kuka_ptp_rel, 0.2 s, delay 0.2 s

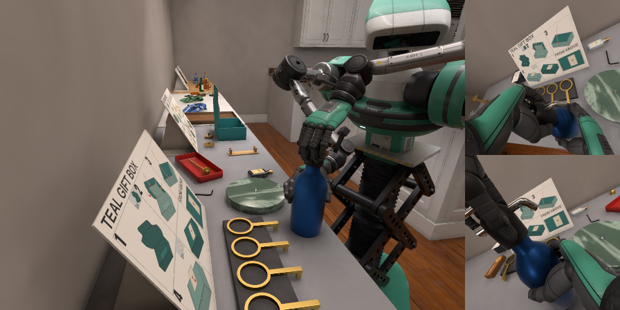R joints 110 1 -130 107 -163 78 24, 520 113 906, 59 69 -42, 76 -65 0, 77, tips 15 1 124, 21 92 125, 4 95 125, -12 94 121, -28 91 109. L joints -43 139 59 115 77 -64 80, 518 107 1024, 1 0 -100, -100 -4 -1, 39, tips 15 -20 124, 21 -73 125, 4 -75 126, -12 -68 122, -28 -69 109. Torso joints 234. Base. Camera 996 523 1256, -47 -80 -37, -86 50 1

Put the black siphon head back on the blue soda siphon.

R: PTP_REL {A1 0.04, A2 -0.04, A3 0.03, A4 0.10, A5 0.03, A6 0.13, A7 0.00}
R: GRIP(61.9)
L: PTP_REL {A1 -0.17, A2 -0.03, A3 -0.21, A4 0.25, A5 -0.47, A6 0.17, A7 0.42}
L: GRIP(23.9)
